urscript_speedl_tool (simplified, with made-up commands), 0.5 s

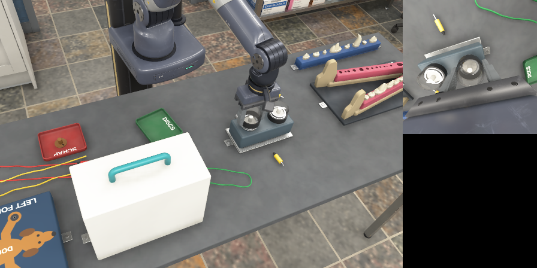R 206 801 708, -1 100 0, -91 -1 -40, 58. Camera 1756, 6 78 62, 100 -8 0

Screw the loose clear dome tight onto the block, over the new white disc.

speedl(in_tool([0.000, 0.000, 0.022, 0.00, 0.00, 0.00]), a=5)
rq_move(144)
